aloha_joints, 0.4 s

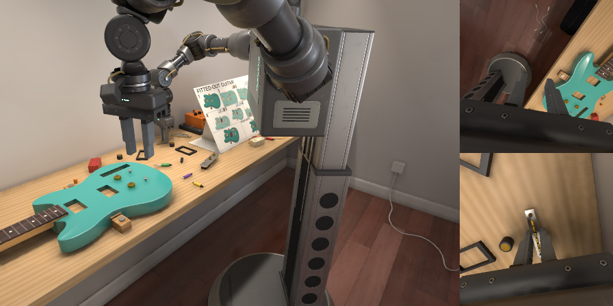R joints 87 50 -118 97 -59 -6 96, 480 -398 14, 0 0 -100, 64 -77 0, 13. L joints 139 51 -126 130 -75 25 -130, 400 350 309, 0 0 -100, 92 -38 0, 31. Torso joints 744. Base. Camera 255 898 560, -5 -90 -43, -100 5 3
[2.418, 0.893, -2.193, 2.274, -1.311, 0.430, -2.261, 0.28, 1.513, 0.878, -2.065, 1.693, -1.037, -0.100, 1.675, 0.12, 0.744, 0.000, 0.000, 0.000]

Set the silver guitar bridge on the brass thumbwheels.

[2.412, 0.894, -2.195, 2.274, -1.309, 0.424, -2.262, 0.28, 1.679, 0.886, -2.048, 1.819, -1.171, -0.032, 1.734, 0.06, 0.746, 0.000, 0.000, 0.000]
